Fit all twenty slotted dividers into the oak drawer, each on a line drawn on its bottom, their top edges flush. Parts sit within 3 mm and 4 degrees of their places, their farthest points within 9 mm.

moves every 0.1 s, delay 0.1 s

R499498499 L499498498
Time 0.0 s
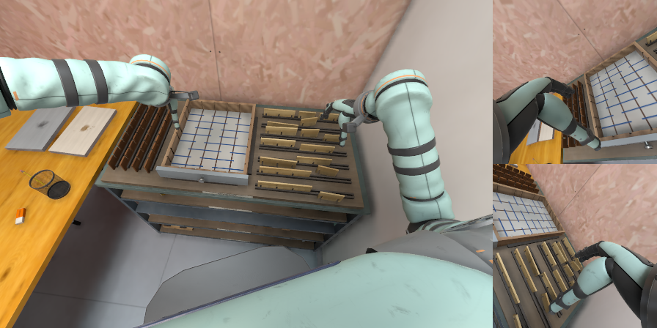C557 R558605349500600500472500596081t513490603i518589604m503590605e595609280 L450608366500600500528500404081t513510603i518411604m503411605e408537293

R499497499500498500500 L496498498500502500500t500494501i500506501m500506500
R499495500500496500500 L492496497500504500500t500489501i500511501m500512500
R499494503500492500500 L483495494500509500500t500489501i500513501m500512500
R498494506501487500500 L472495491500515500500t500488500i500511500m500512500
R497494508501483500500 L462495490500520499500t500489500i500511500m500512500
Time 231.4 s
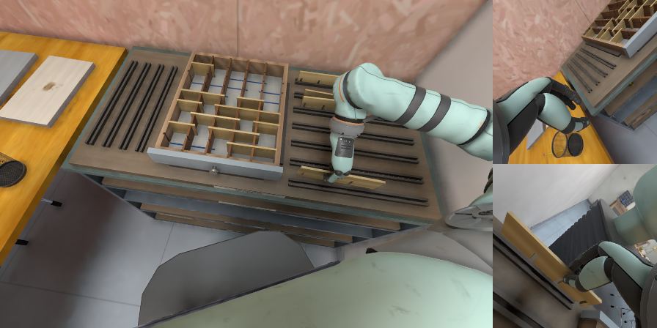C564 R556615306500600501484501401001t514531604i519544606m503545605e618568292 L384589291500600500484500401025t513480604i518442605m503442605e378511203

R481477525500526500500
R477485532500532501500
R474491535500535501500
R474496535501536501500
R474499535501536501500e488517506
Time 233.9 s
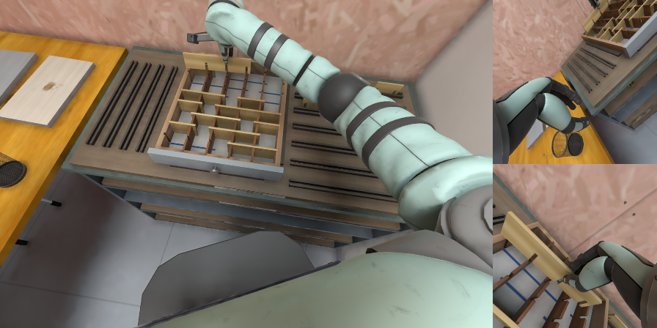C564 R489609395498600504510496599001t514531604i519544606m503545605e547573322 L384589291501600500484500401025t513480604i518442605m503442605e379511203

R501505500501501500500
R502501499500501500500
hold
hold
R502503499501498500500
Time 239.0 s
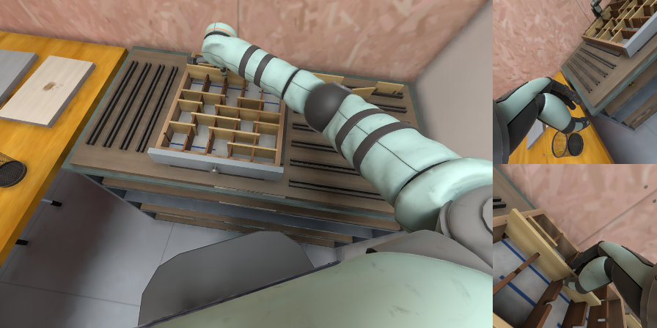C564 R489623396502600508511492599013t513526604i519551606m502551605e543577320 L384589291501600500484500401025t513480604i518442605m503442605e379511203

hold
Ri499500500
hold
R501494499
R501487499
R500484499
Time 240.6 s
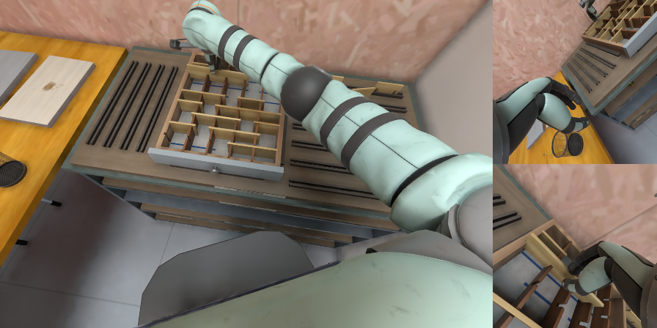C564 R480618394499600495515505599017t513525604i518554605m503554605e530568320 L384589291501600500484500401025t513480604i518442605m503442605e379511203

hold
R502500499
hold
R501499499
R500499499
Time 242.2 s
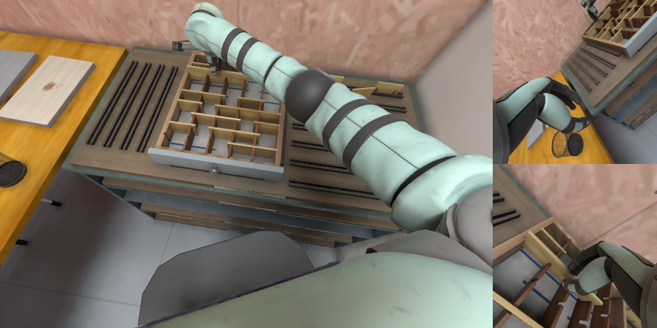C564 R482618393500600495515505599017t513525604i518554605m503554605e533570320 L384589291501600500484500401025t513480604i518442605m503442605e379511203

R518498496
R513501497e512503502
R506503498
R502505499
R501508499
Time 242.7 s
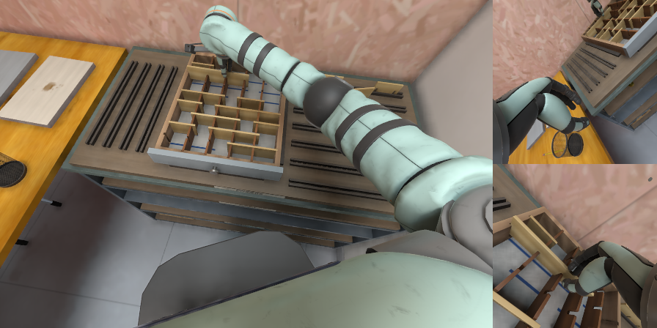C564 R489619392499600495515505599017t513525604i517554605m503554605e542574321 L384589291501600500484500401025t513480604i518442605m503442605e379511203

R502509499
R502510499
R501508499
R501505499
R501505498
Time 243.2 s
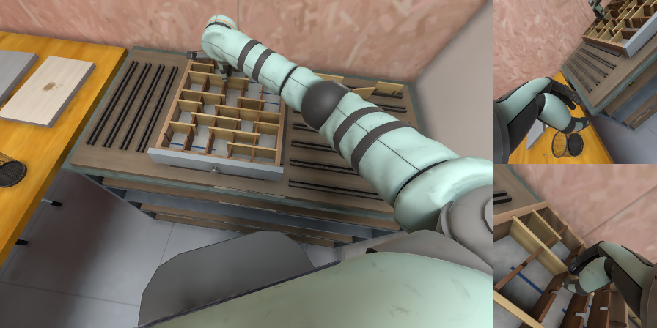C564 R489623393499600495515505599016t513525604i517553605m503553605e541575320 L384589291501600500484500401025t513480604i518442605m503442605e379511203

R501506498
hold
Ri501502501m500501501
Rm500502501
hold
R501505498t500496500i501507501m500506501
R501498498i501508501m500507501
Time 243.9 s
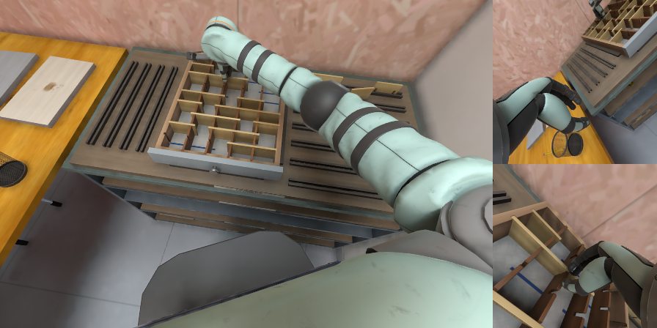C563 R489624393499600496515504599016t513525604i518553605m504553605e541576321 L384589291501600500484500401025t513480604i518442605m503442605e378512204

R503489499i501508501m500508501
R512477500i500505501m500504500
R524469499i499499500m500499500
R543473498
R558480499e550504501
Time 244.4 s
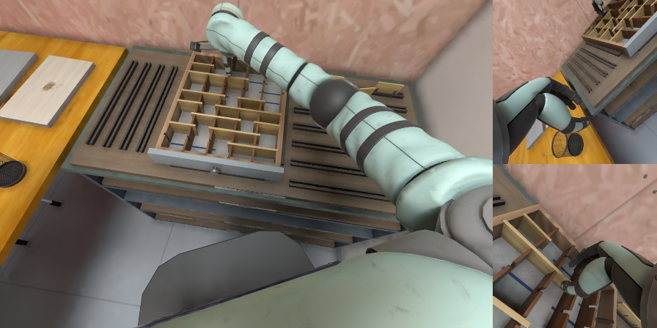C564 R496614392499600495514505599027t512521604i518560606m504560605e553576321 L384589290501600500484500401025t513480604i518442605m503442605e379511203

R565489500500500500500i500498500
R566495501501500500500
R566497501
R566498500
R566499500
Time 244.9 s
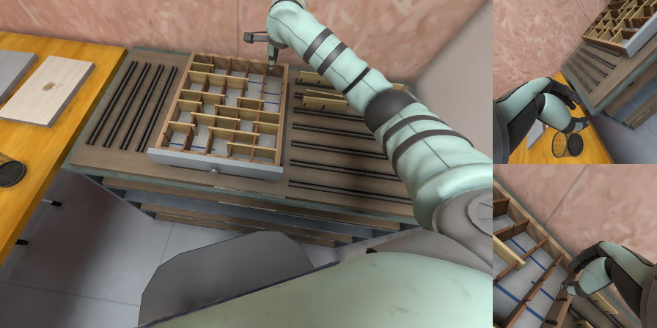C564 R527610393499600497514503599025t512521604i518558606m504558606e576578318 L384589291501600500484500401025t513480604i518442605m503442605e379511203

R566499500501500499500
R566499500
R566499501
R565499501500500500500e532487483
R565498500501500500500
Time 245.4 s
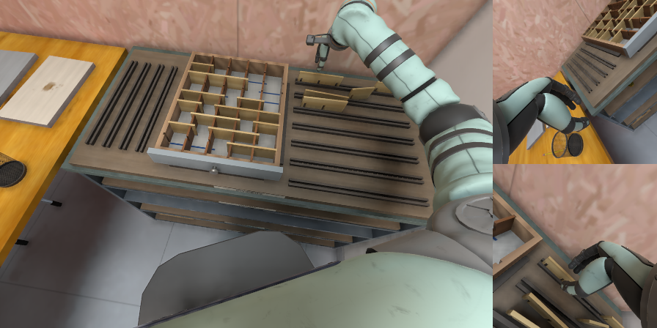C564 R567610394500600498514503599025t512521604i518558606m504558606e602574306 L384589291501600500484500401025t513480604i518442605m503442605e378511203

R565498500
R565499500
R565501500
R564503500501500499500
R561506500
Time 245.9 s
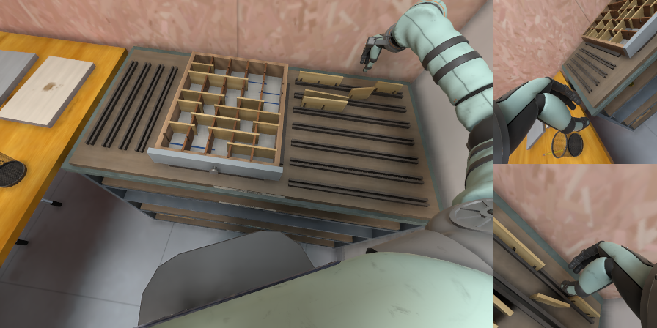C564 R599611395499600498514502599025t512521604i518558606m504558606e612570300 L384589291501600500484500401025t513480604i518442605m503442605e378511203

R555511500501500499500
R542517500
R527520500
R513518499
R504512499
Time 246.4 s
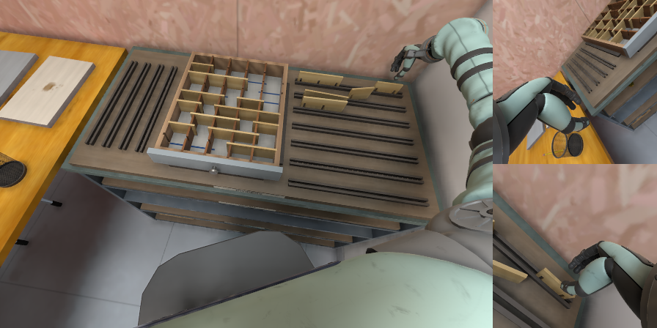C564 R626620395499600499514501599025t512521604i518558606m504558606e610570301 L384589291500600500484500401025t513480604i518442605m503442605e378511203

R500505499
hold
hold
hold
hold
R498498499
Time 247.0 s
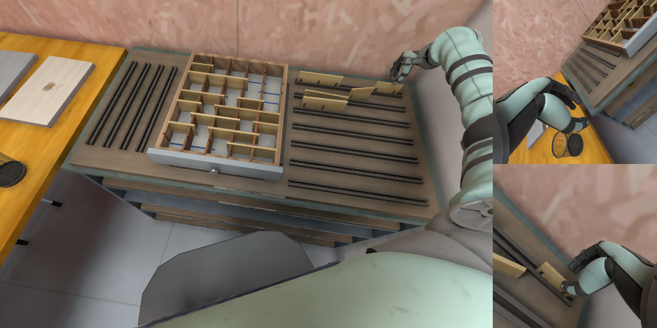C564 R627622395500600499514501599025t512521604i518558606m504558606e610571301 L384589291500600500484500401025t513480604i518442605m503442605e378511203

R498498499501500500500
hold
hold
R500503498t500501501i500496500m500497500
R501508498t500503501i500494500m500494500
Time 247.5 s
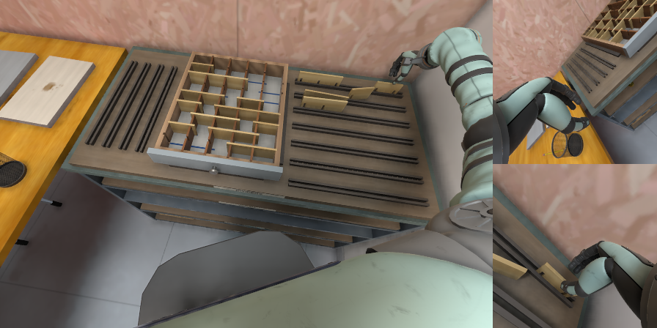C564 R626623395500600500514500599024t512521604i518557606m504558606e610572301 L384589291500600500484500401025t513480604i518442605m503442605e378511203

R501511499500501500500t500504501i500494500
R500512499t500506500i500493500m500494500
R500510499t500506500i500493500m500494500
R500505499t500507500i500493500m500494500
R500502498t500506499i500493499m500494499
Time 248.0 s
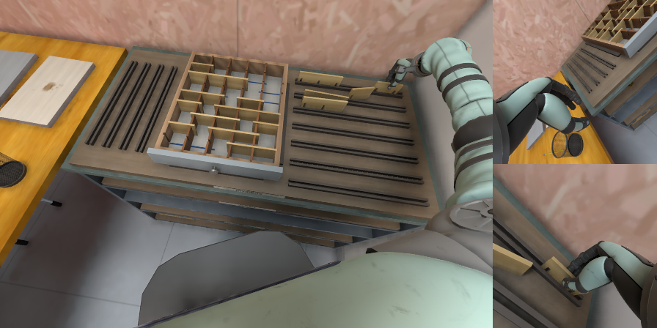C564 R627629395500600500515500599007t513528605i518547606m504548606e607574302 L384589291500600500484500401025t513480604i518442605m503442605e378511203

R500501498t500506499m500494499
Ri500495498m500499499
Rt501512496i499491497m500498499
Rt502519492i499488494m500496497
Rt502520491i498486494m500495497
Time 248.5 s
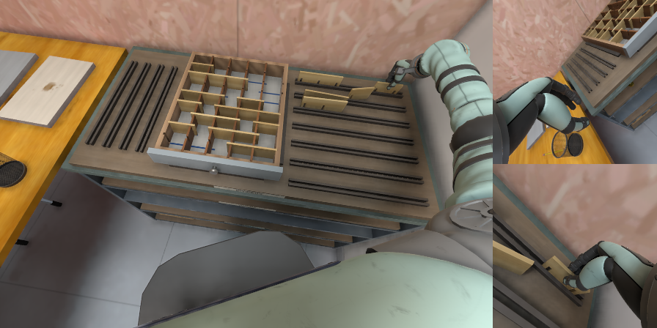C564 R627629395500600500515500599002t513531605i519544606m503545605e607574302 L384589291500600500484500401025t513480604i518442605m503442605e378511203

Rt502520492m500494497
hold
Rt504519493i501485494
Rt505519493i502489496
hold
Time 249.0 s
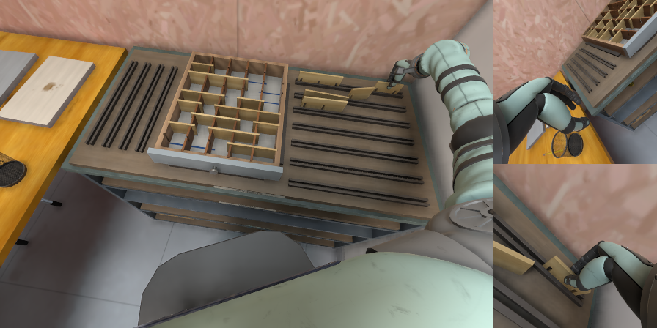C564 R627629395500600500515500599001t512532604i514545606m503545605e607574302 L384589291500600500484500401025t513480604i518442605m503442605e378511203

Rt505519493
R499499499
hold
hold
hold
hold
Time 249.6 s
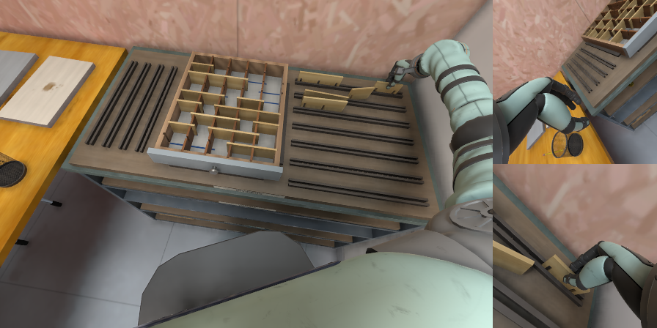C564 R627629395500600500515500599001t514532605i517545606m503545605e607574302 L384589291500600500484500401025t513480604i518442605m503442605e378511203

hold
R500493499
R500486499
R500474499
R499464499
R497461498
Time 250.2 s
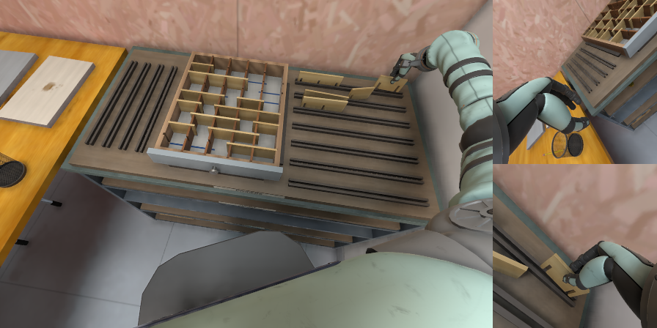C564 R626622395500600500515500599001t514532605i517545606m503545605e609572301 L384589291500600500484500401025t513480604i518442605m503442605e378511203

R492463498
R477469498
R462477497
R450485496
R443490496
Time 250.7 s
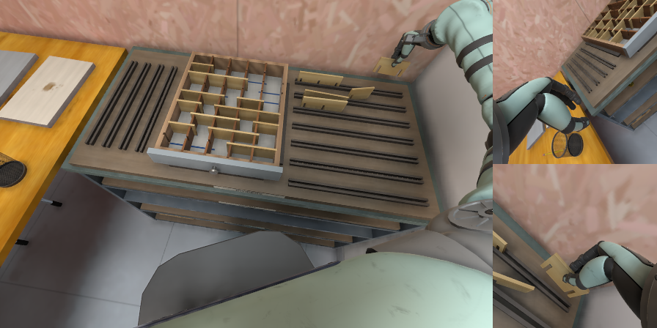C564 R611606394501600500515500599000t515532605i517546606m503545605e615566298 L384589291500600500484500401025t513480604i518442605m503442605e378511203

R441495495501500501500
R440498496
R440499496
R441500496
R441500496501499500500
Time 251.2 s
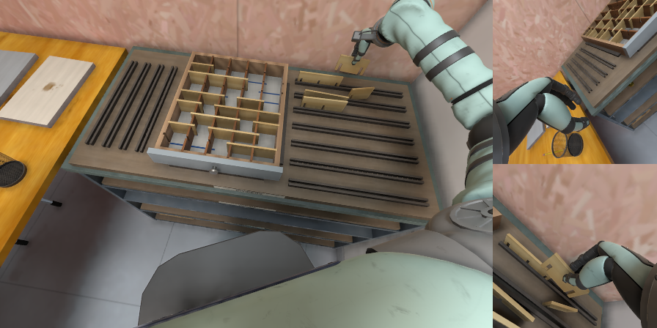C564 R578605392500600501515499599000t515532605i517546606m503545605e609571303 L384589291500600500484500401025t513480604i518442605m503442605e378511203

R440500495
R441500495
R441499496
R441499496501500501500
R441500496
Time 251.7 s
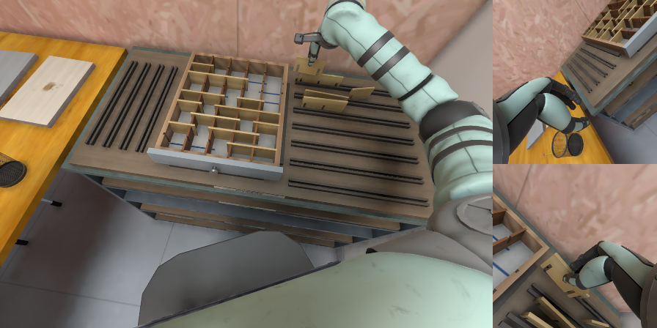C564 R546606391500600503515497599000t515532605i517546606m503545605e592577312 L384589291500600500484500401025t513480604i518442605m503442605e378511203

R441500496
R441500495
R442499495501500500500
R442499496
R442500496
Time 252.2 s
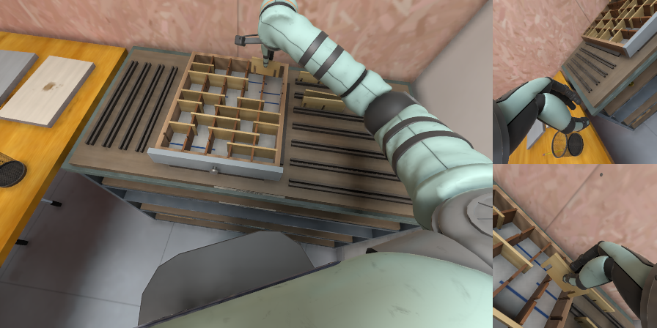C564 R513606389500600504515496599000t515532605i517546606m503545605e568579319 L384589291500600500484500401025t513480604i518442605m503442605e379511203

R443501495e452493507
R445502495501500500500e453490504
R450503496
R460506497501499501500
R470508498
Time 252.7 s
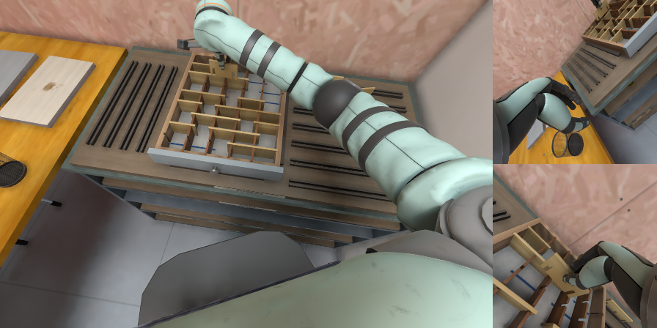C564 R484609387501600504514496599000t515532605i517546606m503545605e544575321 L384589291501600500484500401025t513480604i518442605m503442605e379511203

R483508498501500501500
R494507499
R500504499
hold
hold
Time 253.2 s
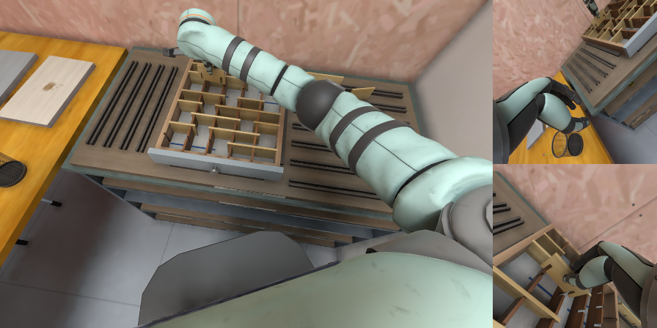C564 R479613387500600505515495599000t515532605i517546606m503545605e539575320 L384589291501600500484500401025t513480604i518442605m503442605e379511203

hold
hold
hold
R503498499
hold
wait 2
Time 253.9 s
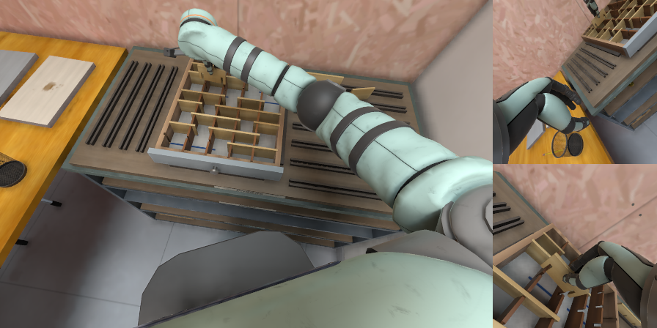C564 R479613387500600505514495599000t515532605i517546606m503545605e539575320 L384589291501600500484500401025t513480604i518442605m503442605e379511203

R503502499500495499500
R504504499501490499500
R504503499501492500500
R503502499500495500500
R502502499
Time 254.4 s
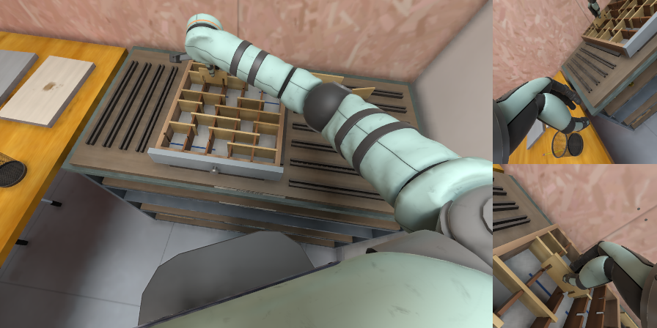C564 R480615386501600506504494600000t515532605i517546606m503545605e542576320 L384589291501600500484500401025t513480604i518442605m503442605e379511203

R501502499
R501502499
R501502499
hold
hold
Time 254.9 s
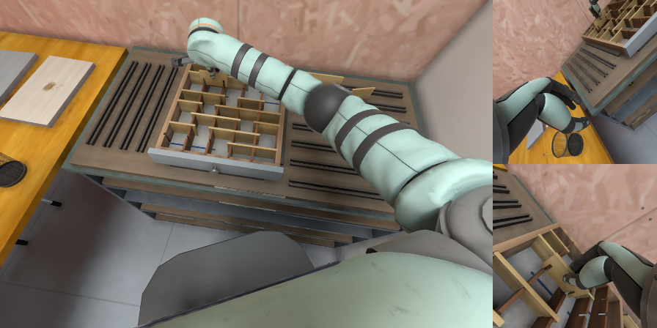C564 R480616387501600506503494600000t515532605i517546606m503545605e543577320 L384589291501600500484500401025t513480604i518442605m503442605e379511203

hold
R501501499
R501504499501499500500
R501508499
R502511499
R501512499
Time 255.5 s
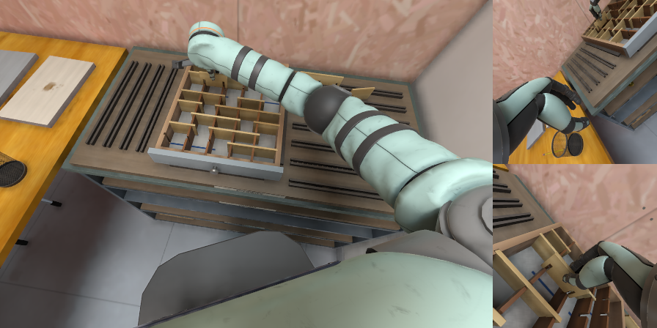C564 R480619387501600507502493600000t515532605i517546606m503545605e543578319 L384589291501600500484500401025t513480604i518442605m503442605e379511203

R501513499
R501513499
R501514499
R502513499
R502511500
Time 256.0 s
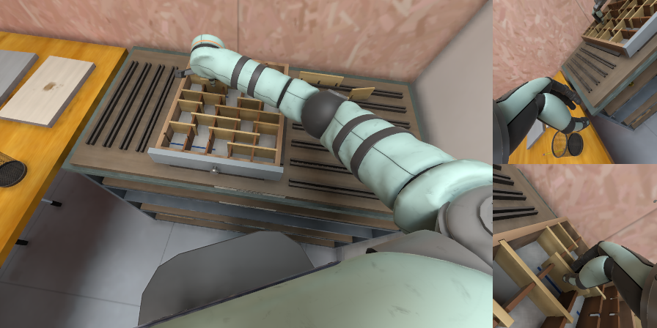C564 R480626387501600507502493600000t515533605i517546606m503545605e542580318 L384589291501600500484500401025t513480604i518442605m503442605e379511203

R501508500
R501505499
R501504499
R501504499
hold
